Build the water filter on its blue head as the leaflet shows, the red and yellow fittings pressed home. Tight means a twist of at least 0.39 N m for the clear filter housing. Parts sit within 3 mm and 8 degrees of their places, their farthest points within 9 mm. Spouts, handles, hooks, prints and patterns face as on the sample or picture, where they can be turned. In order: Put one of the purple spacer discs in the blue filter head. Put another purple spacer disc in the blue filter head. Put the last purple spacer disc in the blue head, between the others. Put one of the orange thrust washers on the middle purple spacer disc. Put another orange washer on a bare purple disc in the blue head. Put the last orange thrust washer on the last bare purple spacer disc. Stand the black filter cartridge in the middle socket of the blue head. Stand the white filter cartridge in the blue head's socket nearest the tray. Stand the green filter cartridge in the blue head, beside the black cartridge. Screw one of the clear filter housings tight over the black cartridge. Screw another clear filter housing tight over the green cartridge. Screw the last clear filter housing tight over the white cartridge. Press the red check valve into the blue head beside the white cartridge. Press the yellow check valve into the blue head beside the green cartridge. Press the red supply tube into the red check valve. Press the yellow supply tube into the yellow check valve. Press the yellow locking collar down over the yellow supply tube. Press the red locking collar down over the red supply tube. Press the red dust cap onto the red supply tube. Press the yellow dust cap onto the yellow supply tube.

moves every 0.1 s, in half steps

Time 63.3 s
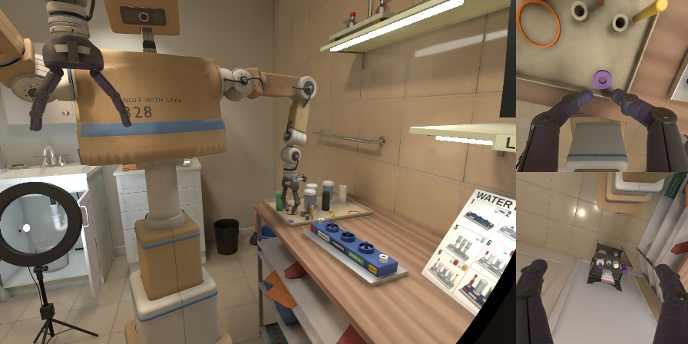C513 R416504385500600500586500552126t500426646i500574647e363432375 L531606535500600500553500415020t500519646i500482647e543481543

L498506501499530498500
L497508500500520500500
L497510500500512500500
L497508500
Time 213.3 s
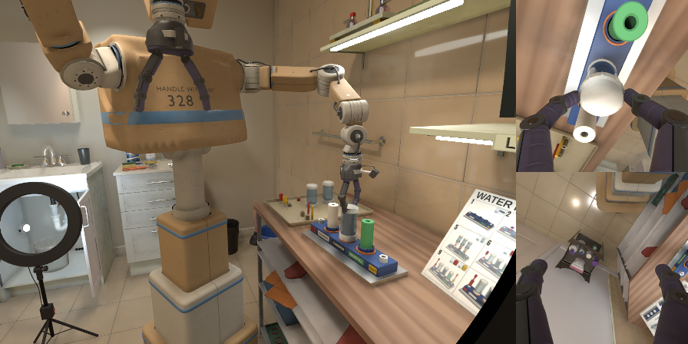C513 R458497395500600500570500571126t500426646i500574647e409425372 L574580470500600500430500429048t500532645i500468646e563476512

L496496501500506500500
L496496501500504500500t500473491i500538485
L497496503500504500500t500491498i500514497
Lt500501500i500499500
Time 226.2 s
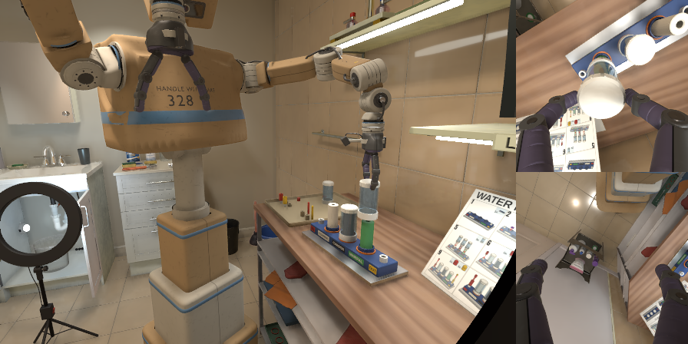C513 R458497395500600500570500571126t500426646i500574647e409425372 L581555451501600500511500599048t500532645i500467646e558464496

L501512502
L500514500
L497518503
L497522503
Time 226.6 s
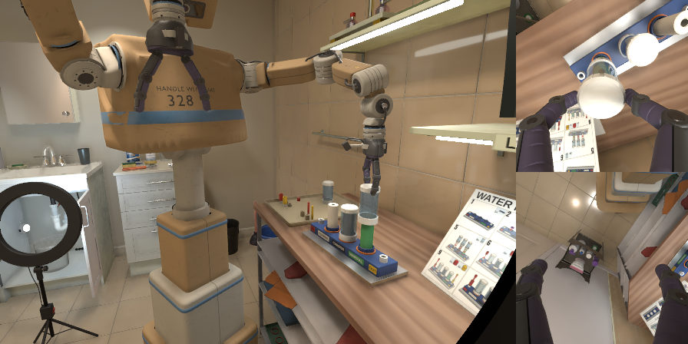C513 R458497395500600500570500571126t500426646i500574647e409425372 L582559451500600501511499599048t500532645i500467646e557467494

L497526503
L496530501
L496530501
L497530503
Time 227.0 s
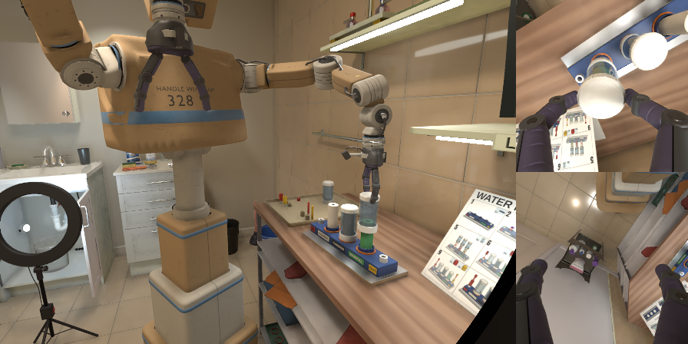C513 R458497395500600500570500571126t500426646i500574647e409425372 L582566451500600501511499599048t500532645i500467646e557471493

L497532503
L497532503
L497530503
L497530503
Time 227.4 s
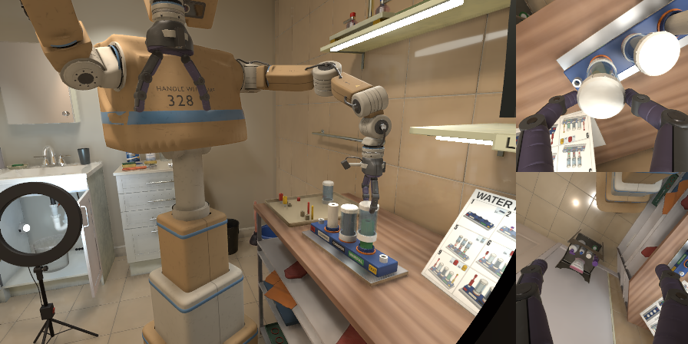C513 R458497395500600500570500571126t500426646i500574647e409425372 L582573451500600501511500599048t500532645i500467646e556476492

L496528501
L495526504
L497520503
L496514501
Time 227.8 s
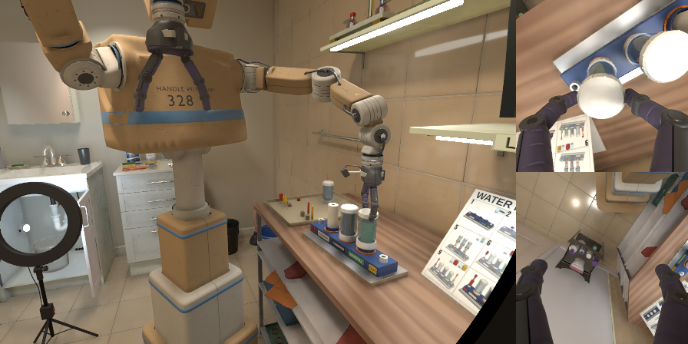C513 R458497395500600500570500571126t500426646i500574647e409425372 L582579451500600501511500599048t500532645i500467646e554481490

hold
hold
L496496501
hold
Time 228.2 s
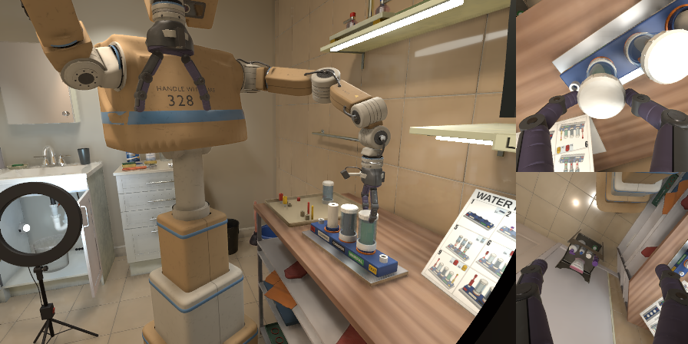C513 R458497395500600500570500571126t500426646i500574647e409425372 L582580451500600500511500599048t500532645i500468646e554482490

hold
L496496501500530500500
L496496501500562500500
L496496501500590500500e495498494
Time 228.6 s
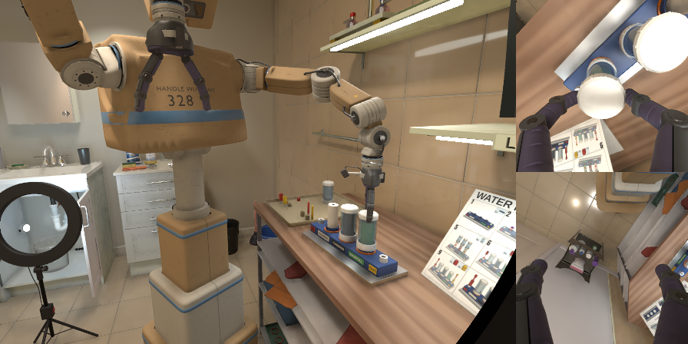C513 R458497395500600500570500571126t500426646i500574647e409425372 L582580451500600500538500593048t500532645i500468646e554481490

L496496501500602500500
L496496501500610500500e495506494
L496496501500610500500
L494496502500610500500e496508495
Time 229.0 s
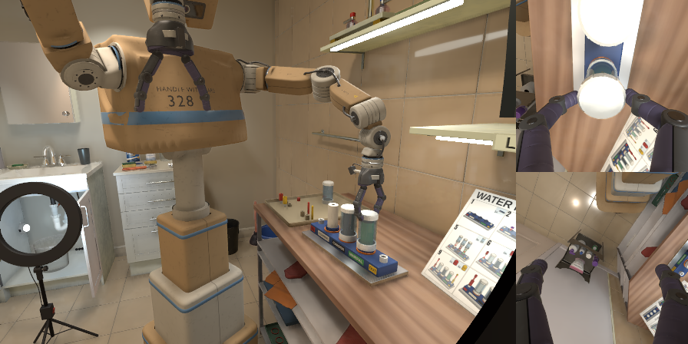C513 R458497395500600500570500571126t500426646i500574647e409425372 L582580451500600500591500541048t500532645i500468646e554481490

L494496502500608500500
L494496502500610500500e495506494
L494496502500612500500
L494496502500608500500e493508495
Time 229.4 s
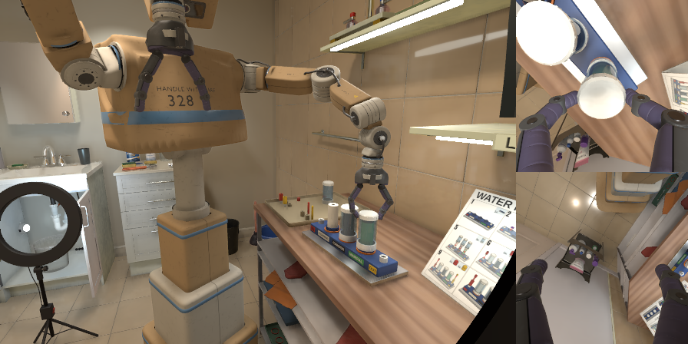C513 R458497395500600500570500571126t500426646i500574647e409425372 L582580451500600500594500465048t500532645i500468646e554480490

L494496502500612500500
L495496504500610500500e495508497
L495496504500610500500
L495496504500608500500e495506497
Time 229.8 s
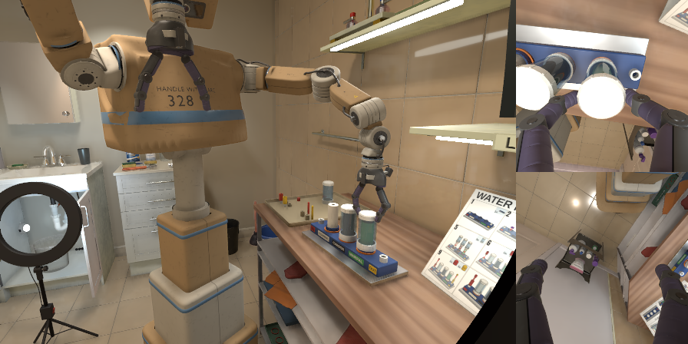C513 R458497395500600500570500571126t500426646i500574647e409425372 L582580450500600500542500409048t500532645i500468646e554481490

L495496504500610500500
L495496504500610500500e495510497
L497496503500610500500
L497496503500610500500e493506495
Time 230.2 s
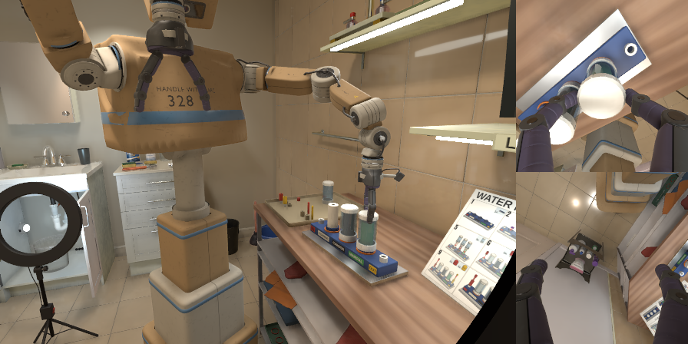C513 R458497395500600500570500571126t500426646i500574647e409425372 L582580450500600500467500406048t500532645i500467646e554481490

L497496503499612498500
L497496503498610501500
L497496503498608501500
L497496503500598500500e495494488
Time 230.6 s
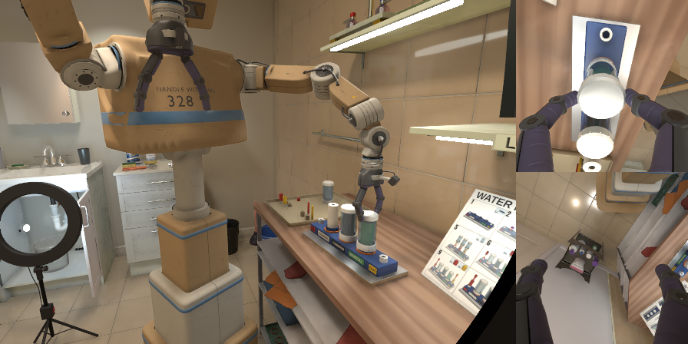C513 R458497395500600500570500571126t500426646i500574647e409425372 L582580451500600500415500448048t500532645i500467646e554479489

L497496503500580500500t500473491i500538486
L497496503500548500500t500491498i500514497
Lt500501500i500499500
Lt500503500i500497500
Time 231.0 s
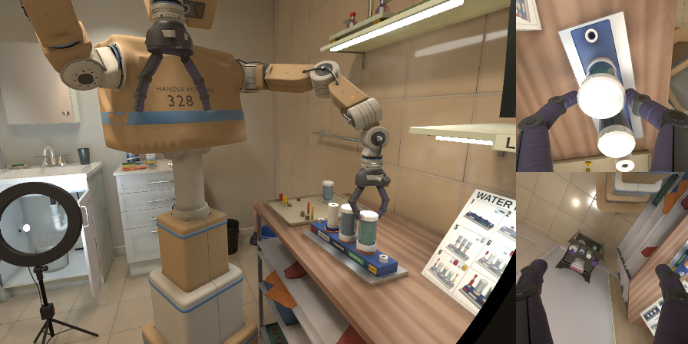C513 R458497395500600500570500571126t500426646i500574647e409425372 L582580451500600500401500483052t500534645i500466646e554477489

Lt500504500i500497500
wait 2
Lt500501500i500499500
L497496503500498500500t500503500i500497500
L497488503500484500500
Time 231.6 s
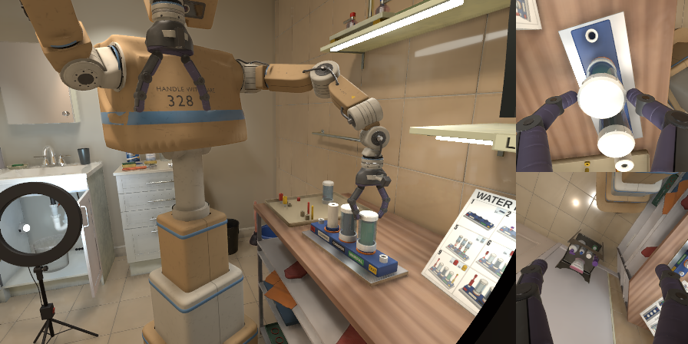C513 R458497395500600500570500571126t500426646i500574647e409425372 L582580451500600500402500482059t500538645i500462646e554477489

L497482503500464500500
L497484503500432500500
L497492503500406500500
L497496503500392500500t500500501
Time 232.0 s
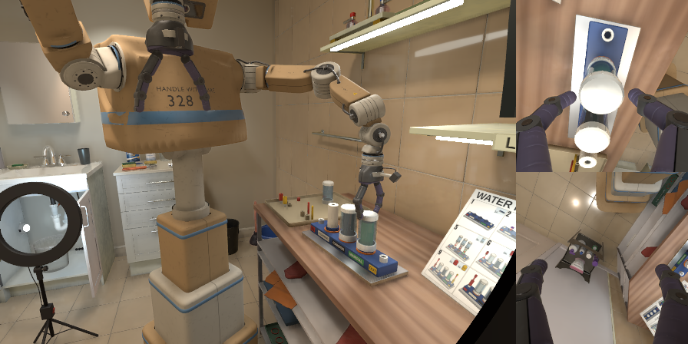C513 R458497395500600500570500571126t500426646i500574647e409425372 L582578450500600500424500435062t500540645i500461646e555478490

L497496503500390500500
L497496503500390500500
L495498504502390499500
L494498502502390499500
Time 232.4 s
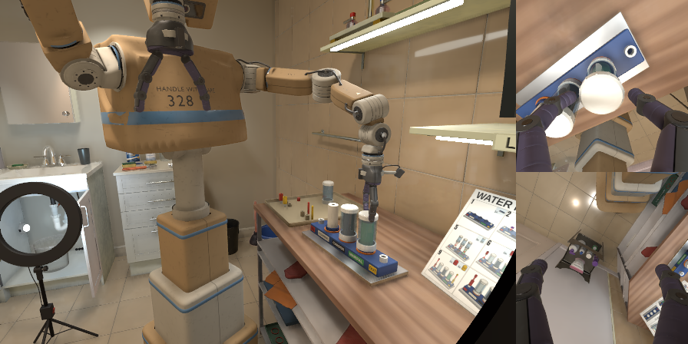C513 R458497395500600500570500571126t500426646i500574647e409425372 L582578451500600500492500400062t500540646i500461646e555482491

L494498502500392500500
L497496503500390500500
L497496503500392500500
L497496503500390500500
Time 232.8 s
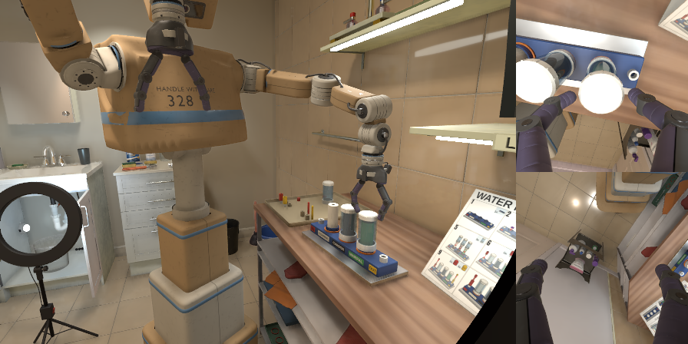C513 R458497395500600500570500571126t500426646i500574647e409425372 L582578450500600500564500423062t500540646i500461646e554485491

L495496504500388500500
L495496504500390500500
L495496504500390500500
L495498504500392500500
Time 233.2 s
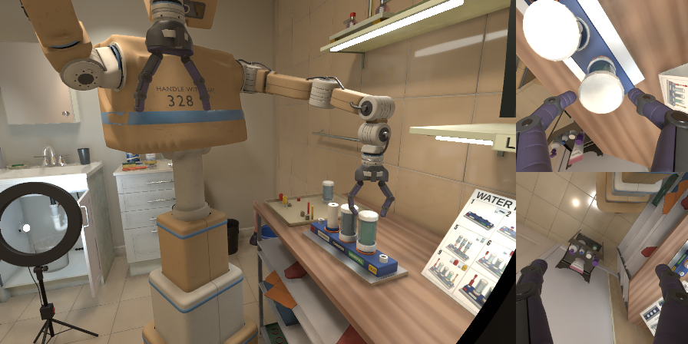C513 R458497395500600500570500571126t500426646i500574647e409425372 L582578451500600500599500490062t500540646i500461646e554488492

L494498502501390502500
L494496502501388502500
L494496502500390500500
L495496504502388499500
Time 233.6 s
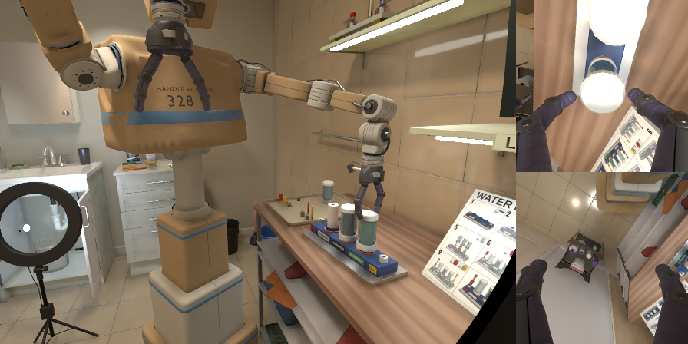C513 R458497395500600500570500571126t500426646i500574647e409425372 L582578450500600500577500563062t500540646i500461646e553490491

L495496504500396500500
L494500502500416500500
L495502504500444500500
L495502504500472500500
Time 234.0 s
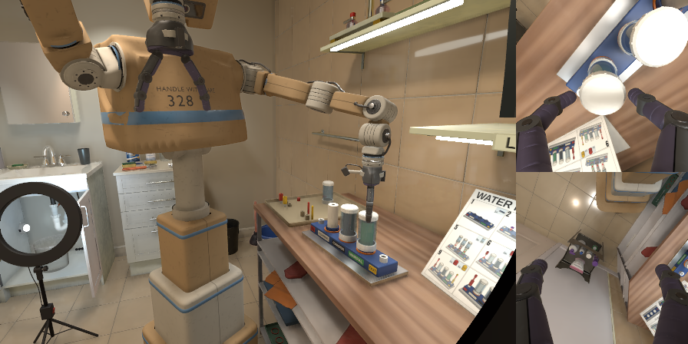C513 R458497395500600500570500571126t500426646i500574647e409425372 L582579450499600500535500594062t500540646i500461646e552492490

hold
hold
hold
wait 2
L493496504
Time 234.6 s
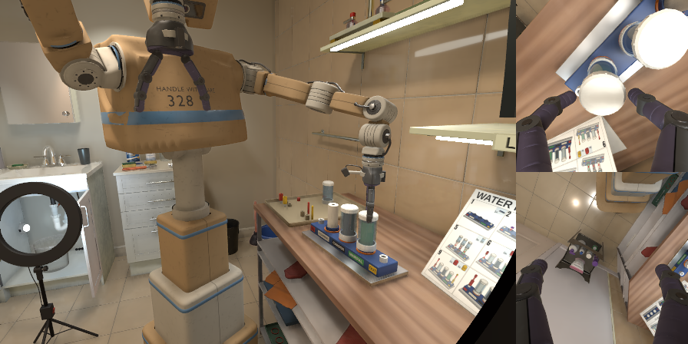C513 R458497395500600500570500571126t500426646i500574647e409425372 L582579450500600500534500594062t500540646i500461646e551492490

hold
hold
L494494505
hold
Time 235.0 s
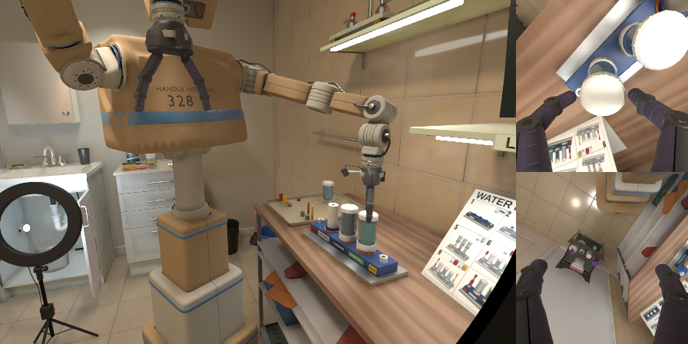C513 R458497395500600500570500571126t500426646i500574647e409425372 L582579450500600500534500594062t500540646i500461646e552492490

Lt500495500i500505501
hold
Li500505500
Lt500495500i500505500
Lt500499500i500505500
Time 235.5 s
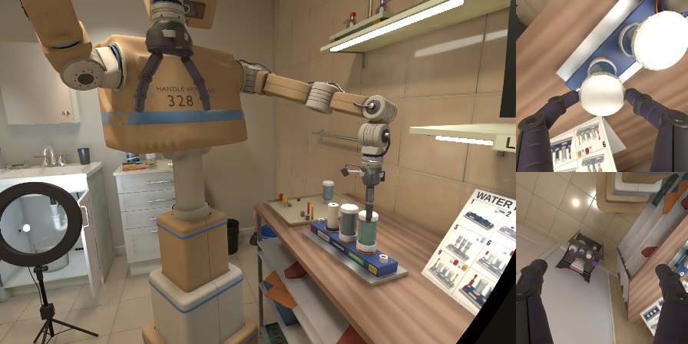C513 R458497395500600500570500571126t500426646i500574647e409425372 L582579450500600500534500594051t500535646i500467647e552492491

Lt500499500i500502500
Lt500486497i500520495
Lt500473491i500537486
L495498504500504500500t500465486i500548477
L495496504500530500500
L494496502499562498500t500465486i500548476
L494496502499592498500
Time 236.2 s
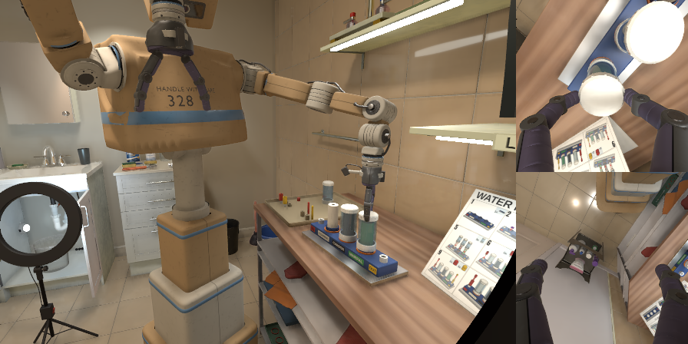C513 R458497395500600500570500571126t500426646i500574647e409425372 L582579451499600500546500589048t500532646i500468646e552492491

L493496504500608500500t500466487
L493496504500612500500
L493496504500614500500
L493496504500616500500
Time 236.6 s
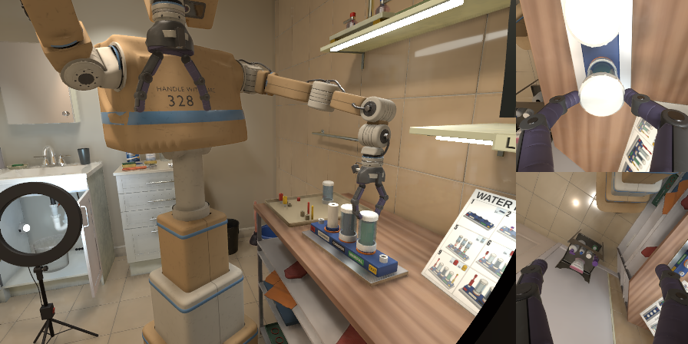C513 R458497395500600500570500571126t500426646i500574647e409425372 L582579451499600500597501524047t500532646i500468646e553490491

L493496504500616500500
L493496504499614498500
L491496505499614498500
L492496507500614500500
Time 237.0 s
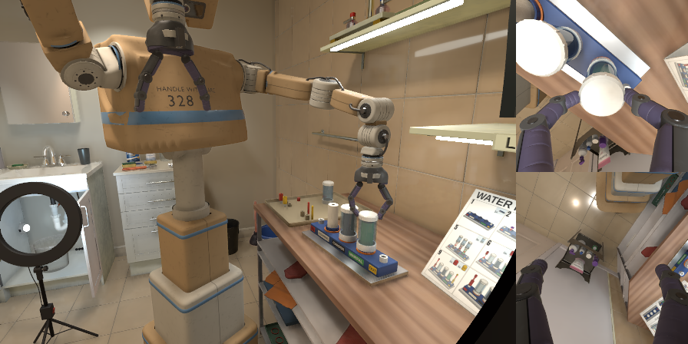C513 R458497395500600500570500571126t500426646i500574647e409425372 L582579451500600500584500446047t500532646i500468646e554488492

L494496505500616500500
L494496505500616500500
L494496505500614500500
L494496505500618500500
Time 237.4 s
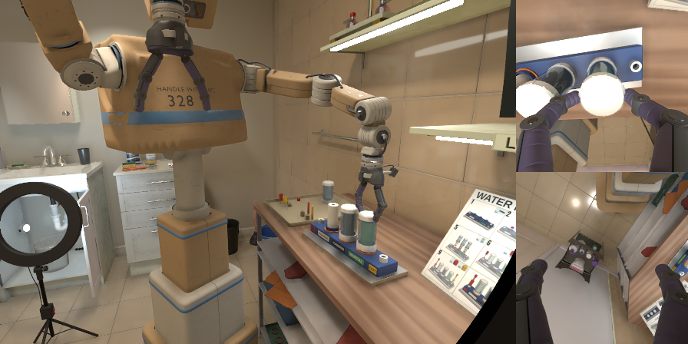C513 R458497395500600500570500571126t500426646i500574647e409425372 L582579451500600500528500404047t500533646i500468646e554485491

L495496507500614500500
L495496507500614500500
L495496507500612500500
L495496507500602500500
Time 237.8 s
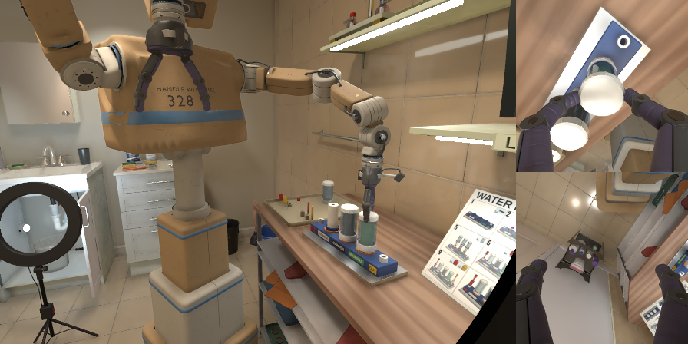C513 R458497394500600500570500571126t500426646i500574647e409425372 L582579451500600500442500419047t500532646i500468646e555481491

L495496507500584500500t500473491i500538485
L495496507500550500500t500491498i500514497
L495496507500520500500t500501500i500499500
Lt500503500i500497500
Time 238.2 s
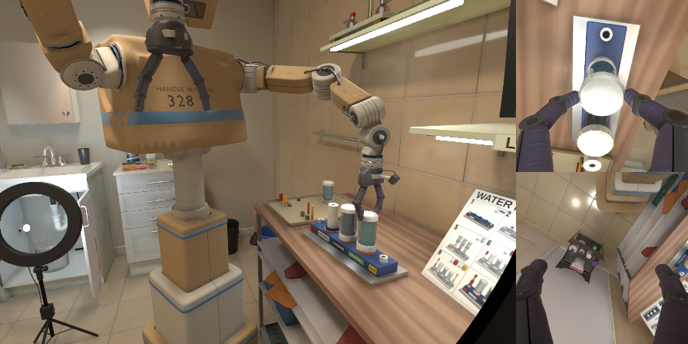C513 R458497394500600500570500571126t500426646i500574647e409425372 L582579451500600500415500448049t500533646i500467646e555479490

Lt500505500i500496500
Lt500506500i500494500
Lt500505500
Lt500502500i500497500
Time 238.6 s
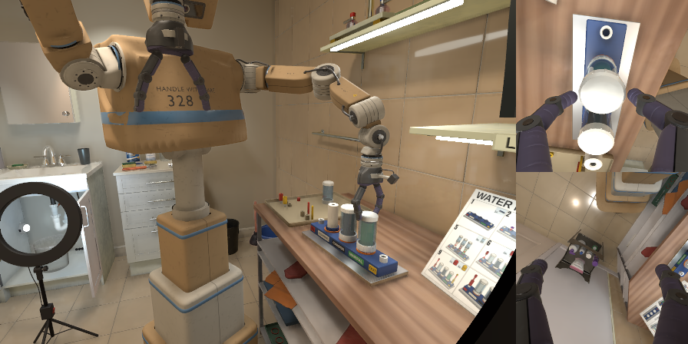C513 R458497395500600500570500571126t500426646i500574647e409425372 L581579451500600500414500448060t500539646i500462646e555479490

L498496501500496500500
L497492500500482500500
L496488501500464500500
L496490501499430498500
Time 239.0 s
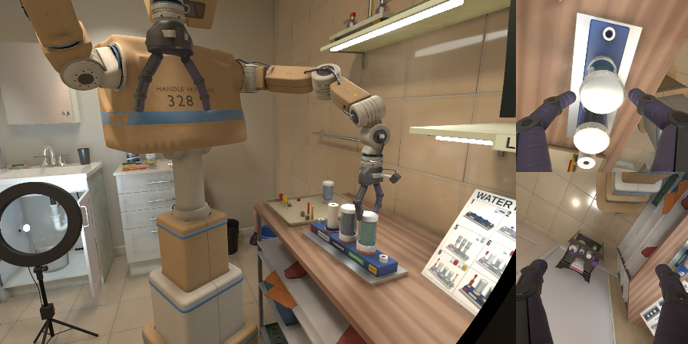C513 R458497395500600500570500571126t500426646i500574647e409425372 L581578451499600500421500438063t500540646i500461646e555479490

L497494503500402500500
L495498504500388500500
L495498504500386500500
L497496503502384499500
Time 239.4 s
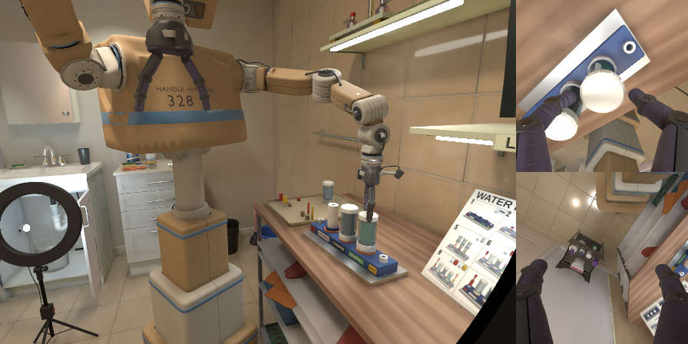C513 R458497395500600500570500571126t500426646i500574647e409425372 L581578451500600500483499401063t500540646i500461646e555482492

L497496503502382499500
L494498502500386500500
L495498504500384500500
L495496504500384500500
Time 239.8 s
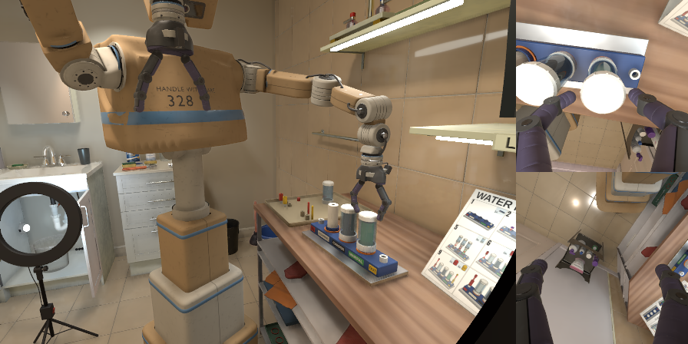C513 R458497395500600500570500571126t500426646i500574647e409425372 L582578451500600500561500421063t500540646i500461646e554486492

L494496502500384500500
L497496503500384500500
L497498503500386500500
L495496504500384500500
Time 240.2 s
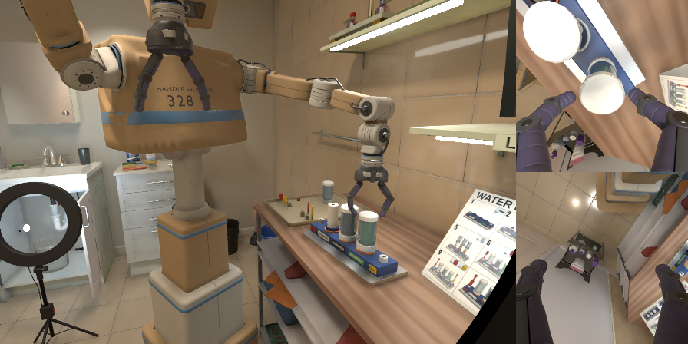C513 R458497395500600500570500571126t500426646i500574647e409425372 L582578451500600500599500490063t500540646i500461646e554489492

L494496502500382500500
L495496504500384500500
L494496502500384500500
L495496504500382500500
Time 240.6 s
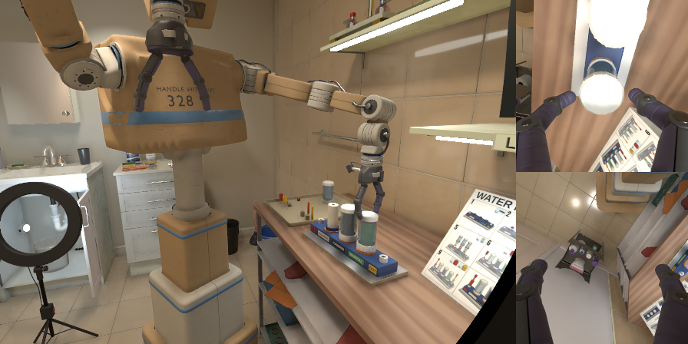C513 R458497395500600500570500571126t500426646i500574647e409425372 L582578451500600500576500565063t500540646i500461646e553491492

L494496502500382500500
L494498502500386500500
L495498504500392500500
L495500504500412500500
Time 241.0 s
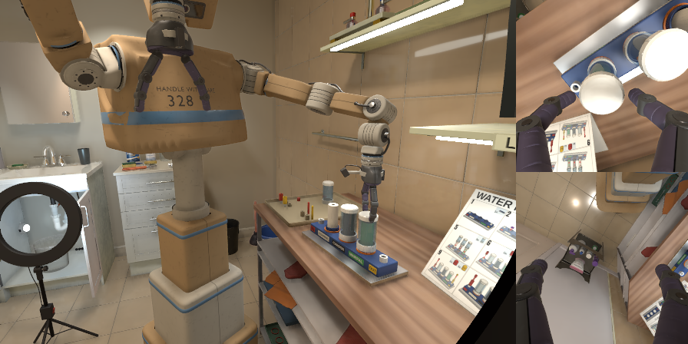C513 R458497395500600500570500571126t500426646i500574647e409425372 L582578451500600500504500600063t500540646i500461646e552493491

L495502504500442500500
L494502502500470500500
hold
hold
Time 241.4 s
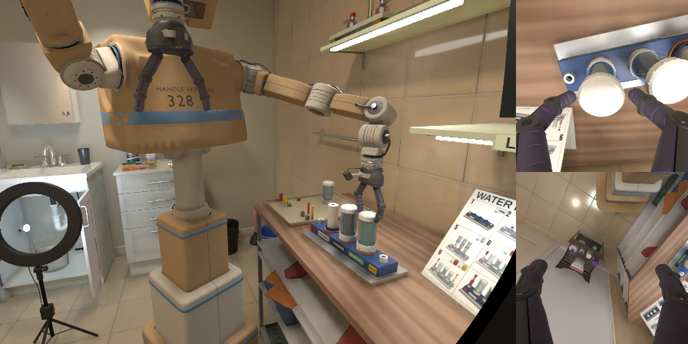C513 R458497395500600500570500571126t500426646i500574647e409425372 L581579451500600500477500597063t500540646i500461646e551493490

hold
Lt500495500i500505500
hold
Lt500495500
Lt500495500i500505500
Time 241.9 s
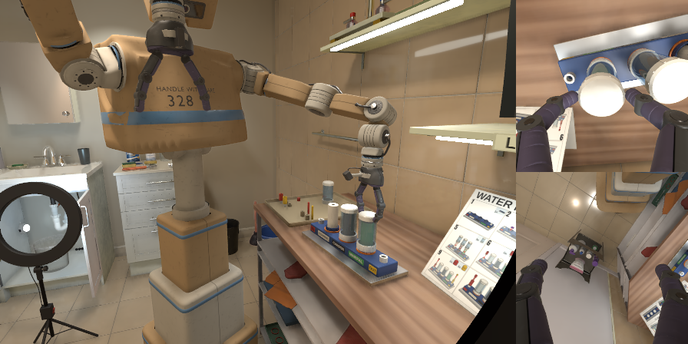C513 R458497395500600500570500571126t500426646i500574647e409425372 L581579451500600500477500597054t500535646i500465646e551493491

Lt500495500i500505500
Lt500499500i500501500
L495496504t500495499i500508499
Lt500490498i500516497
Lt500486497i500521495
Lt500487497
L495496504500516500500t500485497i500521495
L495496504500546500500
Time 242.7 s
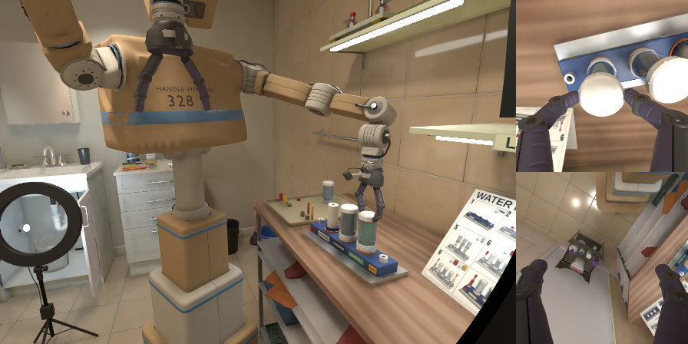C513 R458497395500600500570500571126t500426646i500574647e409425372 L581579451500600500481500598049t500533646i500467646e551493490

L495496504500574500500
L495496504499596498500t500486497
L497496505499606498500
L497496505500608500500
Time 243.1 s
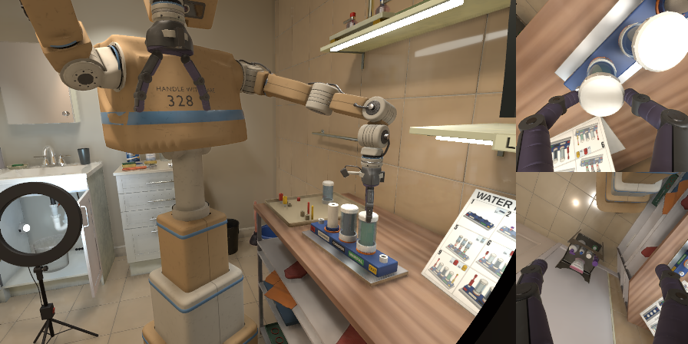C513 R458497395500600500570500571126t500426646i500574647e409425372 L582579451500600500542500591049t500533646i500467646e552493491

L498496504500606500500
L497496503500610500500
L497496503500610500500
L497496503500608500500
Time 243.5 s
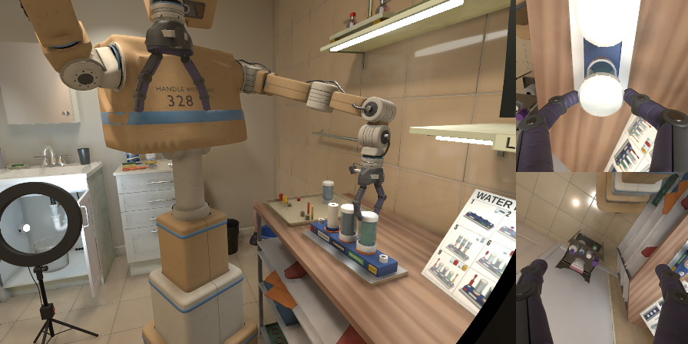C513 R458497395500600500570500571126t500426646i500574647e409425372 L582580451500600500593500537049t500532646i500466646e552491490

L497496503500610500500
L497496503500610500500
L497496503500610500500
L497496503497610500500
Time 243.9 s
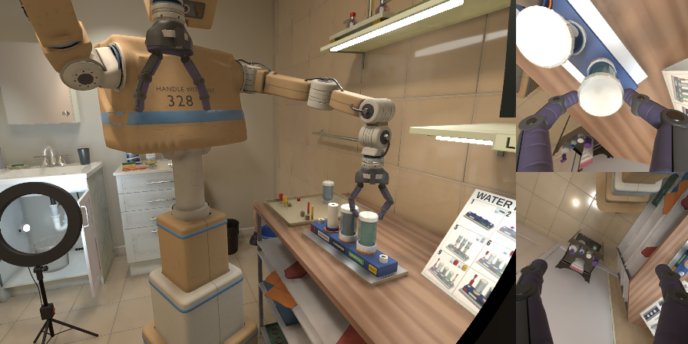C513 R458497395500600500570500571126t500426646i500574647e409425372 L582580451500600501592501462049t500532646i500466647e552489489

L497496503497610500500
L497496503500610500500
L497496503500610500500
L496496501500606500500
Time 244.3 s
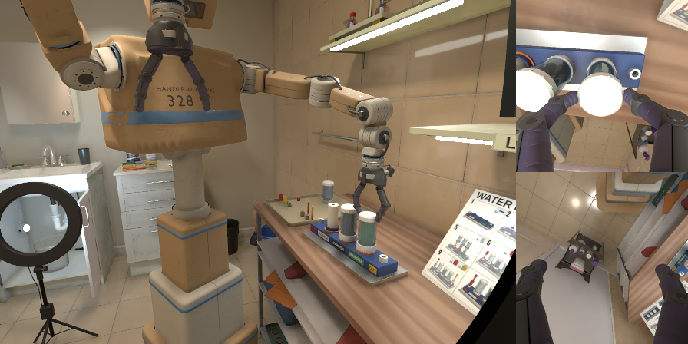C513 R458497395500600500570500571126t500426646i500574647e409425372 L582580450499600500539500408049t500532646i500466647e553486489

L497496503499608498500
L497496503499610498500
L497496503500610500500
L496496501500610500500
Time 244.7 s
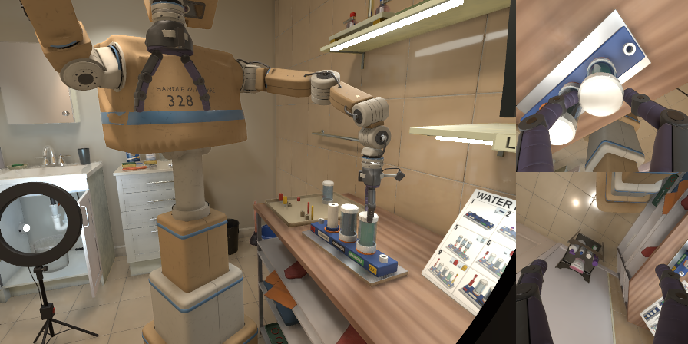C513 R458497395500600500570500571126t500426646i500574647e409425372 L582580450500600500464500407049t500532646i500466647e554483490

L496496501500602500500
L495496504498588501500
L495496504500564500500t500493499i500511498
L497496503499532498500t500499500i500500501
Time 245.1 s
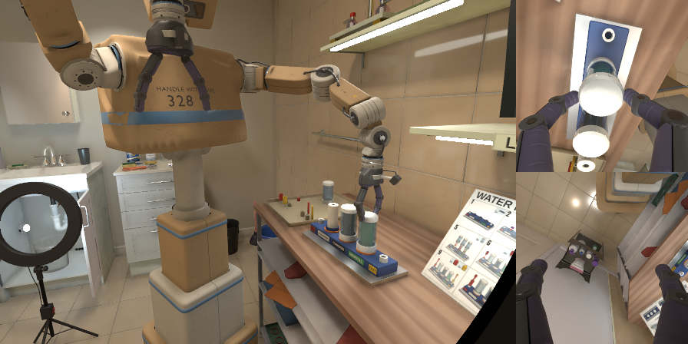C513 R458497395500600500570500571126t500426646i500574647e409425372 L582580450500600500417500445049t500533646i500466647e554480489

Lt500502500i500498500
Lt500504500i500496500
Lt500507499i500494499
Lt500506500
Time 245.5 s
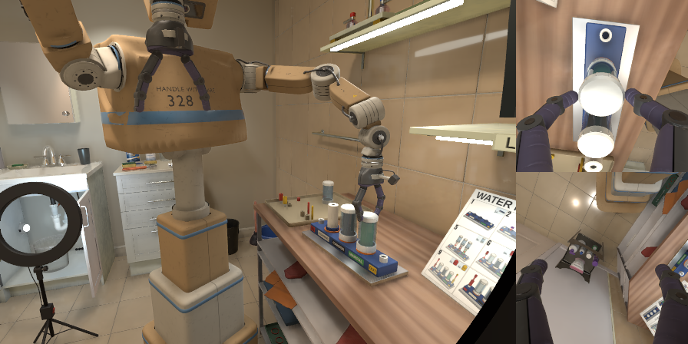C513 R458497395500600500570500571126t500426646i500574647e409425372 L582580450500600500414500449057t500537646i500463647e554479490

Li500498500
Lt500501500
L495494504500490500500
L497492505500474500500
